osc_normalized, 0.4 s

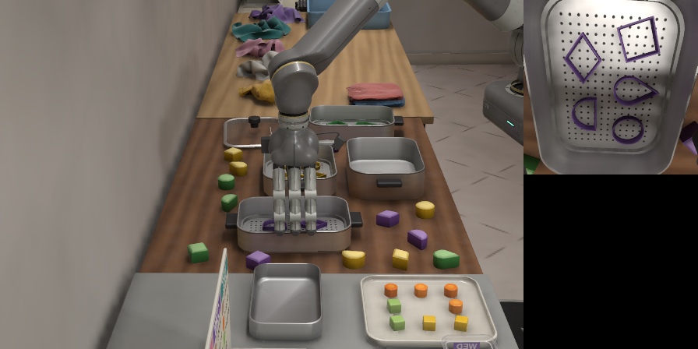R 672 187 69, 0 0 -100, 18 98 0, 152, tips 0 -106 167, 30 102 170, 0 102 170, -30 102 170. Base. Camera 972 1703 788, -14 -91 -39, -99 16 -2

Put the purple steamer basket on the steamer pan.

[-0.001, 0.001, -0.106, 0.000, 0.000, 0.000, -1.00, 0.000, 0.015, 0.018, 0.000, -0.010, 0.005, 0.000, -0.010, 0.004, 0.000, -0.011, 0.005, 0.000, 0.000, 0.000]
